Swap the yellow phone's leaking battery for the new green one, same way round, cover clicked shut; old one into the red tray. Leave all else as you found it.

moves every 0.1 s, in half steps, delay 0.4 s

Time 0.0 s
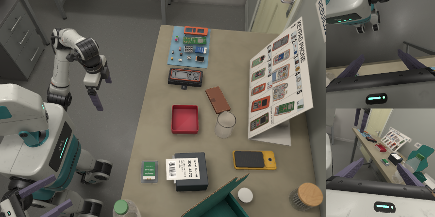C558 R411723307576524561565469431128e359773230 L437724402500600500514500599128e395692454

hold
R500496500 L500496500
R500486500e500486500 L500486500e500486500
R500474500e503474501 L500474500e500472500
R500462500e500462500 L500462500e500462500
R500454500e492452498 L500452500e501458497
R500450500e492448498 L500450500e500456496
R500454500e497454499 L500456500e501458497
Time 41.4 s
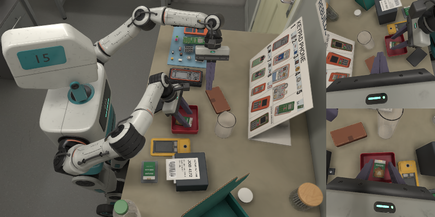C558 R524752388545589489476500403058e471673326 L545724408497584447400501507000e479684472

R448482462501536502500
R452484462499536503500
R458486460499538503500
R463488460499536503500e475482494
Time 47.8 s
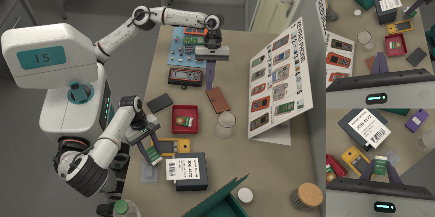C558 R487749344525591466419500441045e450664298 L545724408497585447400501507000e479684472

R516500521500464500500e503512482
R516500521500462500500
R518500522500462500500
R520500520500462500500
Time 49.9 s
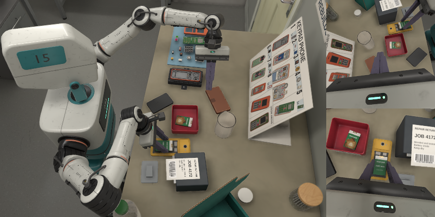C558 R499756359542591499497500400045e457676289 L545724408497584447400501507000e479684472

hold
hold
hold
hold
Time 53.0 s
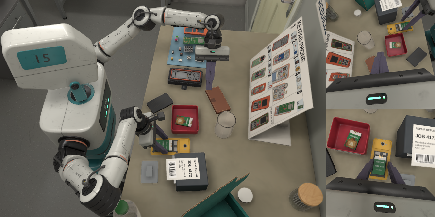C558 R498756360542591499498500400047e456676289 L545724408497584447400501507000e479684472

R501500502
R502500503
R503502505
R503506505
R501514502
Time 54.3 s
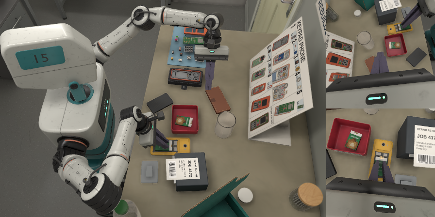C558 R499757361544590499498500400013e458676290 L544724408497585447400501507000e479684472

R500520500
R501504502500498507540e499496503
R500474512500498504540
R500448531500496500540
R497448559501488497540
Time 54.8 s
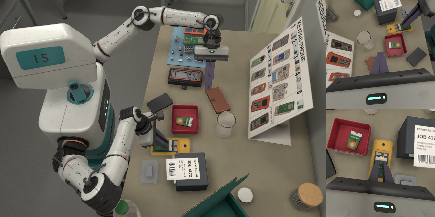C558 R499757361544590499498500400013e458676290 L544724408497584447400501507000e479684472

R496468583501478497540
R496488595501470497540
R494500596501468494527e525490558
R491506591501466494500e522492554
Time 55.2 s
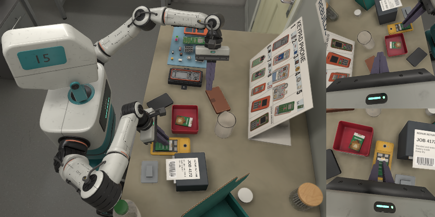C558 R499753363542591499499500400013e457674292 L545724408497585447400501507000e479684472

R490506589502466496500e523500552
R489510592504468495500
R489512595504468495500
R489510587502474496500
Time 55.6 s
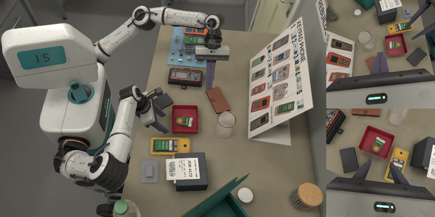C558 R498748383544590508519500402080e462670305 L545724408497585447400501507000e479684472

R490508575503480498500
R492506555502488499500
R496506535
R499506517 L500500500
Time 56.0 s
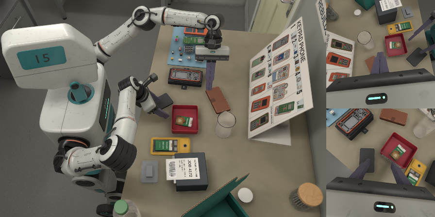C558 R496750404543588520543500410080e467671317 L545724408497585447400501507000e479684472

R500508504
R501508497
hold
hold
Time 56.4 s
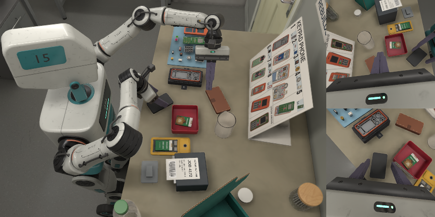C558 R494751416542587525552499414080e470672327 L545724408497585447400501507000e479684472

hold
R503510501
R506520501
R504526502e503502508
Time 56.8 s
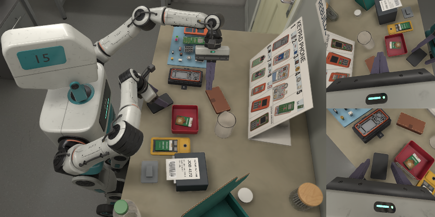C558 R494753417542587525552500414080e471673328 L545724408497585447400501507000e479684472

R504528502
R503524501
R500518500
R500510500
hold
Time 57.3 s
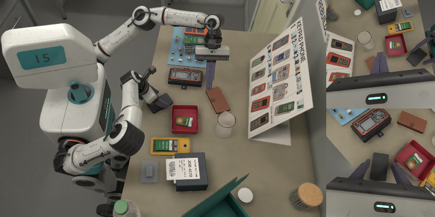C558 R495756417542587525552500414080e471673329 L545724408497585447400501507000e479684472

R500500500
R500500500500500500460
R500500500500500500460
R500500500500500500460
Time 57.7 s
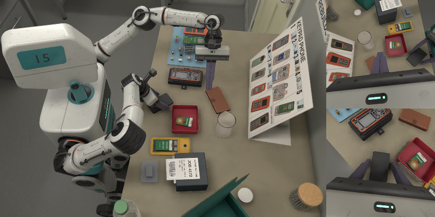C558 R495760417542587525552500414080e472674330 L545724408497585447400501507000e479684472

hold
R500500500500500500460
R500500500500500500490
R500500500500500500490
R500500500500500500490
hold
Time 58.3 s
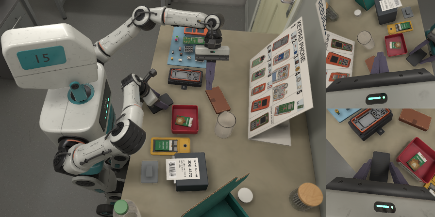C558 R495760417542587525552500414066e472674330 L545724408497584447400501507000e479684472

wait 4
R500482500
R501464497
R501444483500502500500
R504432465500506500500
R507438436500514500500
R509456414500524500500
R511474401500532500500e464484435
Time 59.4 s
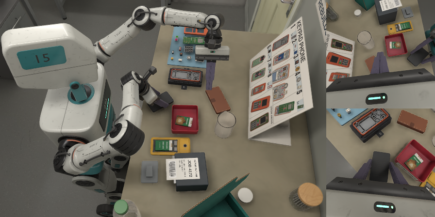C558 R495755417542587525552500414066e471673329 L545724408497584447400501507000e479684472

R511490398498536501500e464488440
R511500398498536501500e469494444
R511506398498536501500
R511510398497534499500
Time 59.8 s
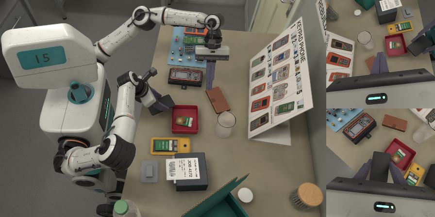C558 R497744404544587521542500409066e466670316 L545724408497584447400501507000e479684472

R510518399497532499500
R508534412500526500500
R507544432500516500500e490520461
R506542461498508501500e498512482
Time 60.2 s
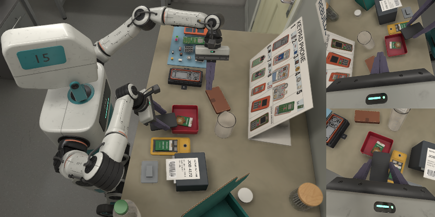C558 R499743379548587507513501401066e459669302 L545724408497584447400501507000e479684472

R503534486
R499524498
R499514498
R500508500
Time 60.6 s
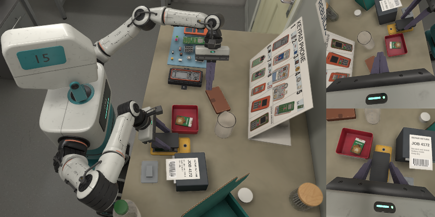C558 R501751361549587499497500400066e455673291 L545724408497585447400501507000e479684472

R500504500
R500502500
hold
hold
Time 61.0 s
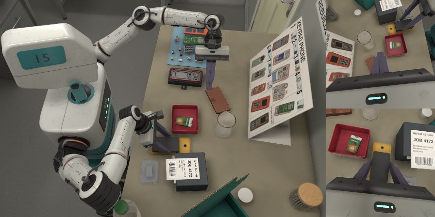C558 R501755360549587498497500400066e456674291 L545724408497584447400501507000e479684472

R498504501
R497508502
R497508502
R498506501
hold
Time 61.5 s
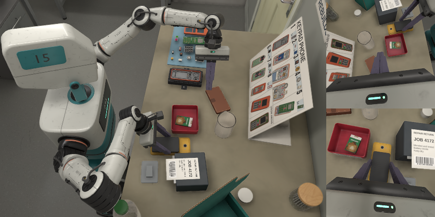C558 R501756360548587498497500400066e457674291 L545724408497585447400501507000e479684472

hold
hold
R500502500
R500504500
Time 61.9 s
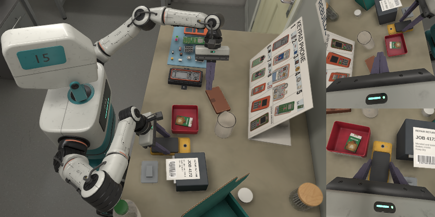C558 R501758361548587498497500400066e457675291 L545724408497585447400501507000e479684472

R500506500
R500506500
R500508500
R500512500500500500500
R500518500
R500522500
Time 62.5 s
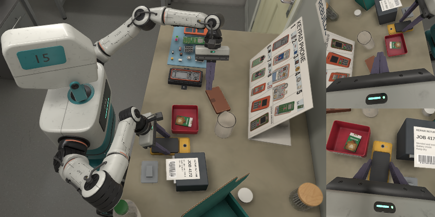C558 R501758361549587498497500400066e458675291 L545724408497585447400501507000e479684472

R500526500
R500530500
hold
hold
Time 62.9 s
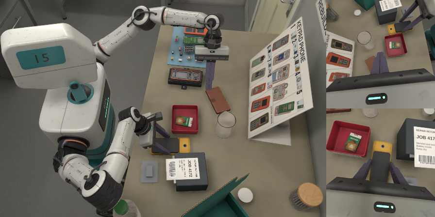C558 R501758361549587498497500400066e458675292 L544724408497585447400501507000e479684472

hold
R500520500
R500514500
R502506499
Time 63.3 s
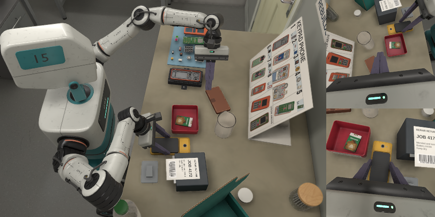C558 R501758361550587498497500400066e458675292 L544724408497585447400501507000e479684472

R502500499
R500492500
R500486500
R501482502
R501484502
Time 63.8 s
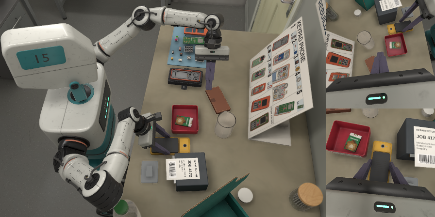C558 R501758361550587498497500400066e458675292 L545724408497584447400501507000e479684472

R500488500
R500492500
R500494500
hold
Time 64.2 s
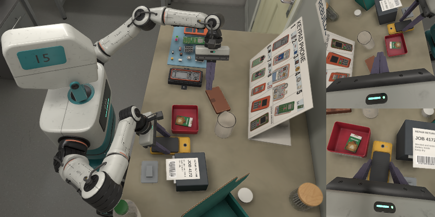C558 R501756361548588498497500400066e457675291 L545724408497584447400501507000e479684472

hold
hold
R502482499e489492497
R506462498e482488495
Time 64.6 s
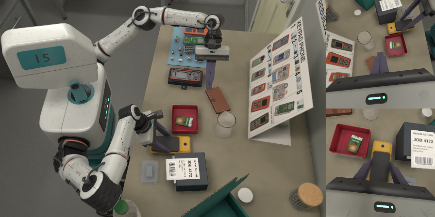C558 R501755361548587498497500400066e457674291 L545724408497585447400501507000e479684472

R517440497e480490491
R529424494e480492491
R545418488e486496492
R560424483e496500498
R579440479e508504502
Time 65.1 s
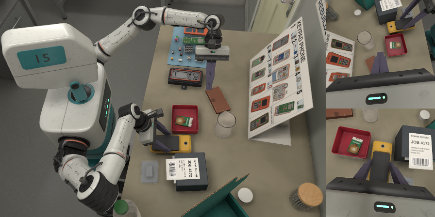C558 R502751360549587498497500400066e455673290 L545724408497584447400501507000e479684472

R589460477e519508507
R597478474e526512512
R600490475
R601496476
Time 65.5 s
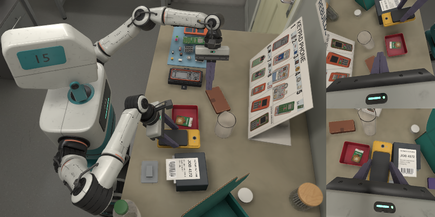C558 R511734358548588498497500400066e452672289 L545724408497584447400501507000e479684472

R601500476
R602504478
R604506482
R604508484
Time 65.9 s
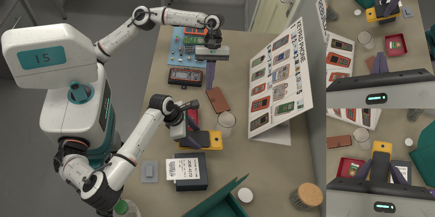C558 R532728353548588498497500400066e458675292 L545724408497585447400501507000e479684472

R603512487
R600522489
R595536490
R583556493
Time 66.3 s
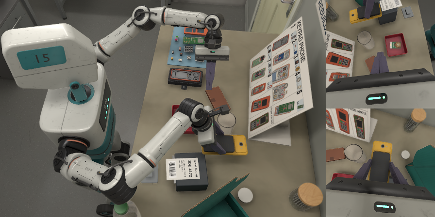C558 R554729348548588498497500400066e468680298 L545724408497585447400501507000e479684472

R565574494
R544582498
R524578501
R511560503
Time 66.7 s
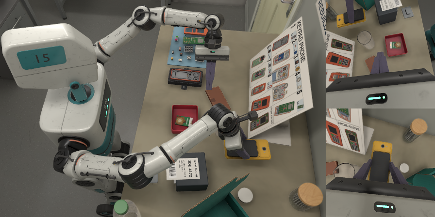C558 R576734345548588498497500400066e479689311 L545724408497585447400501507000e479684472

R503540501e500508493
R500526500
R500516500
R498512501
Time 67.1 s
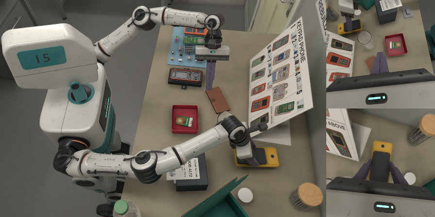C558 R587751344548588498497500400066e485699316 L545724408497585447400501507000e479684472

R498508501
hold
hold
hold
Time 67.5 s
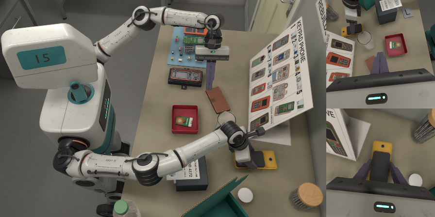C558 R587758344549587498497500400066e485701315 L545724408497584447400501507000e479684472

R498504501
hold
R498504501499500503512
hold
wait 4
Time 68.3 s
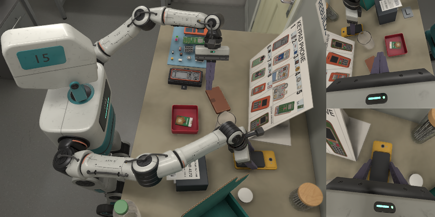C558 R587758344550587498497500400066e485701314 L545724408497585447400501507000e479684472

hold
hold
R500486500 L500500500500500500540
R497466499 L500500500500500500540
R493438500 L500500500500500500540
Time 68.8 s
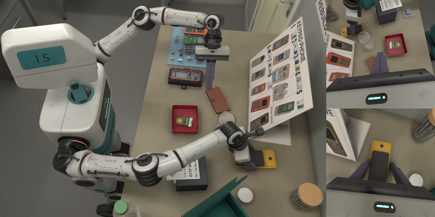C558 R587759344549587498497500400078e485701315 L545724408497585447400501507000e479684472

R484420501500500500512 L500500500500500500540
R468412501501500497500 L500500500500500500540
R453414501 L500500500500500500540
R443422500501500497500 L500500500500500500529
R444436502 L500500500
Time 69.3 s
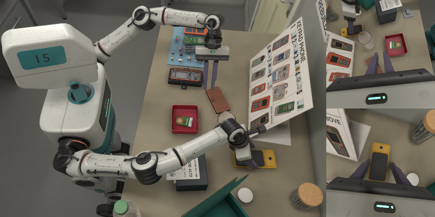C558 R586751344549587498497500400078e484699316 L545724408497584447400501507030e479684472

R456460502
R469480500500500500500 L500500500
R484494501
hold
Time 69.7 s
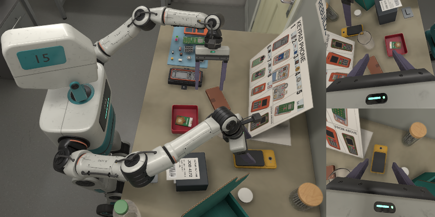C558 R577733344551586498497500400090e478688309 L545724408497584447400501507090e479684472

hold
hold
R500500500
hold
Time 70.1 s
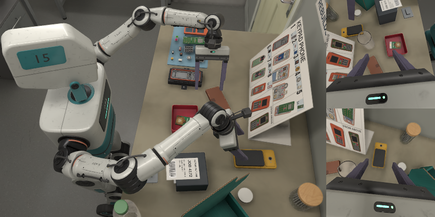C558 R570727344552586498497500400090e473684305 L545724408496584447400501507090e479684472

hold
hold
hold
hold
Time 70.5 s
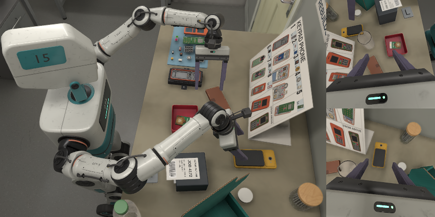C558 R570727344551586498497500400090e474684305 L545724408497584447400501507090e479684472

hold
hold
hold
hold
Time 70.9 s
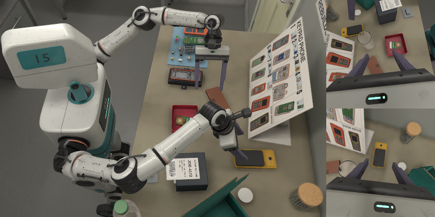C558 R570727344551586498497500400090e474684305 L545724408497584447400501507090e479684472

hold
hold
hold
hold
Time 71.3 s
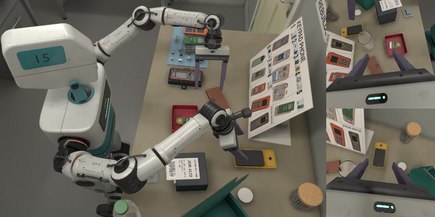C558 R570727344551586498497500400090e474684305 L545724408497584447400501507090e479684472

done
